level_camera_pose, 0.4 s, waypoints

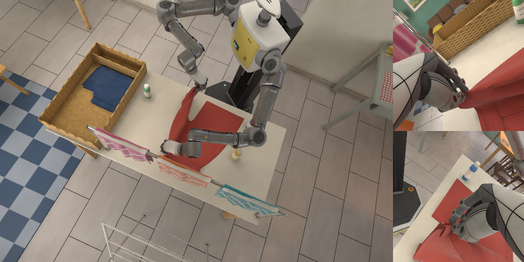R 133 1213 738, -10 99 5, 90 11 -42, 0, tips 18 48 132, 28 60 135, 6 59 135, -11 55 131. L -26 1278 358, -12 99 3, 94 13 -30, 0, tips 18 -48 133, 28 -59 135, 6 -59 135, -11 -53 131. Base. Camera 2218, 10 93 34, 99 -10 0
R533803434490599505590511458000t500500500i500500500m500500500r500500500 L493819339488599503594513470000t500500500i500500500m500500500r500500500 B500500500

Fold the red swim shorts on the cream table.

R547804428487599507589515458000t503525487i494483492m500491496 L502820335484599505594517469000t503475487i494517492m500509496
